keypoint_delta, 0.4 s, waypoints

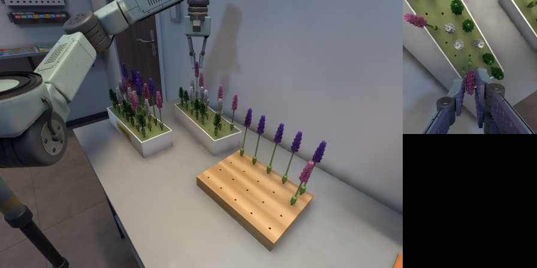R -10 202 753, 0 100 0, -100 0 3, 13. Base. Camera 461, 1 56 83, 100 -2 0

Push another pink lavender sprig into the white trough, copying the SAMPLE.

R501525498495499500504499500
